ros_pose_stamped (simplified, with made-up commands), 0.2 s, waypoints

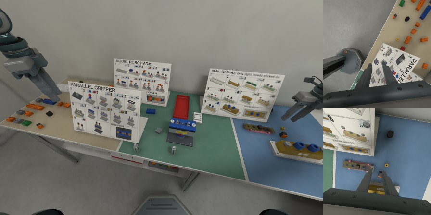R 529 -705 115, -1 2 -100, -19 -98 -1, 37. L 501 438 307, 0 0 -100, 91 42 0, 37. Base. Head 0 46. Camera 135 -1 613, 69 0 -72, 0 -100 0
right_pose: {position: {x: 0.5288, y: -0.7055, z: 0.1150}, orientation: {x: -0.995, y: 0.096, z: 0.006, w: 0.007}}
right_gripper: {position: 0.0370}
left_pose: {position: {x: 0.5008, y: 0.4378, z: 0.3071}, orientation: {x: 0.539, y: 0.843, z: 0.000, w: 0.001}}
left_gripper: {position: 0.0373}
base: {forward: 0.0000, left: 0.0000, turn_left: 0.000}
head: {pan: 0.000, tilt: 0.801}

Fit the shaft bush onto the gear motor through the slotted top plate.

right_pose: {position: {x: 0.5348, y: -0.7521, z: 0.1084}, orientation: {x: -0.986, y: 0.165, z: 0.000, w: -0.001}}
left_pose: {position: {x: 0.5008, y: 0.4379, z: 0.3071}, orientation: {x: 0.539, y: 0.843, z: -0.001, w: 0.001}}
base: {forward: 0.0001, left: 0.0000, turn_left: 0.000}
